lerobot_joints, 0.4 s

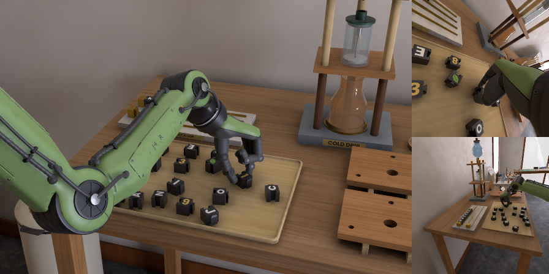R joints 16 26 91 -77 18, 547 -401 25, -10 -22 -97, 92 -40 0, 11, tips 15 28 124, 15 65 126, 6 44 74, -10 40 66. Torso joints 682. Base. Camera -246 -778 596, 76 44 -49, 50 -87 0
{"j1.pos": 16.4, "j2.pos": 25.7, "j3.pos": 90.7, "j4.pos": -77.0, "j5.pos": 18.4, "grip.pos": 11, "thumb_x.pos": 15.1, "thumb_y.pos": 28.5, "thumb_z.pos": 124.4, "index_x.pos": 15.1, "index_y.pos": 65.0, "index_z.pos": 125.9, "middle_x.pos": 6.2, "middle_y.pos": 43.5, "middle_z.pos": 73.7, "ring_x.pos": -9.8, "ring_y.pos": 40.2, "ring_z.pos": 66.0, "t1.pos": 682.3, "forward.pos": 0.0, "left.pos": 0.0, "turn_left.pos": 0.0}

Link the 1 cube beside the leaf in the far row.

{"j1.pos": 16.4, "j2.pos": 25.9, "j3.pos": 90.7, "j4.pos": -77.1, "j5.pos": 18.4, "grip.pos": 0, "thumb_x.pos": 16.1, "thumb_y.pos": 44.2, "thumb_z.pos": 120.0, "index_x.pos": 17.2, "index_y.pos": 49.8, "index_z.pos": 121.2, "middle_x.pos": 6.1, "middle_y.pos": 43.5, "middle_z.pos": 70.7, "ring_x.pos": -9.8, "ring_y.pos": 40.2, "ring_z.pos": 63.0, "t1.pos": 682.3, "forward.pos": -0.1, "left.pos": 0.0, "turn_left.pos": 0.0}
